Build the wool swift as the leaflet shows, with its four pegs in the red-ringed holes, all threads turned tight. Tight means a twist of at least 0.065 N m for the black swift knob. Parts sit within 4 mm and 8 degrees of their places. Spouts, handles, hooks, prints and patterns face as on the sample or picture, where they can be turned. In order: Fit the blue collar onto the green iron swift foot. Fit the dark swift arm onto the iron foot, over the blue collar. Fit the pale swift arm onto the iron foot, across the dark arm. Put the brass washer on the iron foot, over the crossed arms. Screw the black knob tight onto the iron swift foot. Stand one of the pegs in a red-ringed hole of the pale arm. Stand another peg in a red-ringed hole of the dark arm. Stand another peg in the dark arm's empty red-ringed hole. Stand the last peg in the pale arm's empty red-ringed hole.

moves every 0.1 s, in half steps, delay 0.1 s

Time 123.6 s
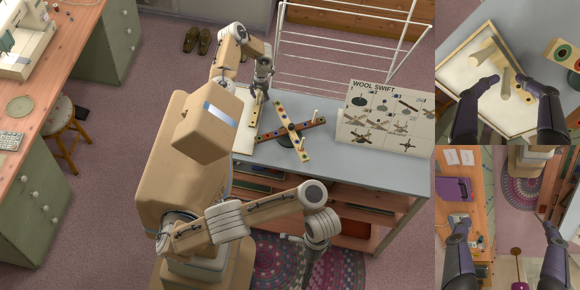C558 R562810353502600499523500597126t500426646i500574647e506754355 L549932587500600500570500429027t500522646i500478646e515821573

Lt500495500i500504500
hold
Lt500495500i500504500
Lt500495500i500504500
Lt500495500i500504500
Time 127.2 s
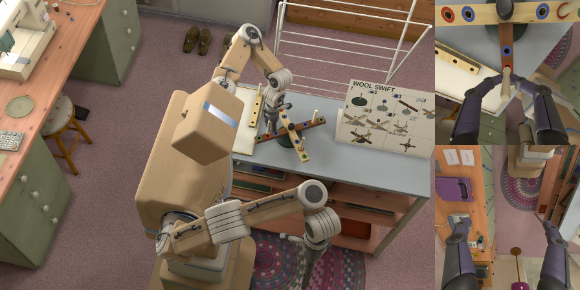C558 R563810353502600499523500597126t500426646i500574647e506753355 L557915534500600500533500406006t500510645i500487646e528821570

L499508494505500503500
L497510497
L498512498
L498512500
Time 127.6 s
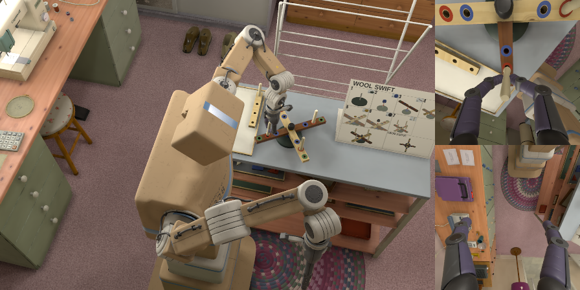C558 R563810353502600499523500597126t500426646i500574647e506753355 L557917533498600502533503406006t500510645i500487646e531822569

L498510498
L498510498
L498510498500474500500
L498508500500428500500
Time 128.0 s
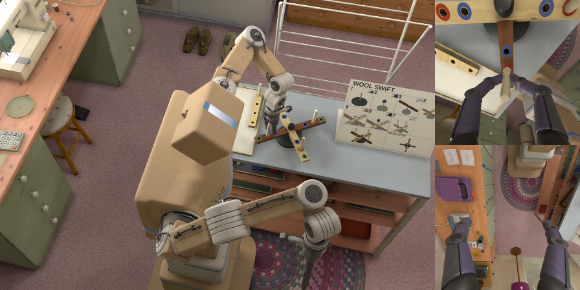C558 R562810353502600499523500597126t500426646i500574647e506753355 L557919534498600502539503408006t500510645i500487646e531822568

L500504500500392500500
L498504500500380500500
L496504501500432500500
L498504498500524498500
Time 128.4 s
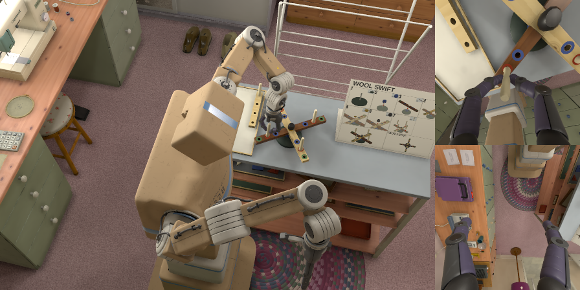C558 R563810353502600499523500597126t500426646i500574647e506753355 L557920534497600500588503453006t500510645i500487646e531822569

L497504497500594500500
L497504497500618500500e510496498
L497504497500620500500
L497504497500622498500
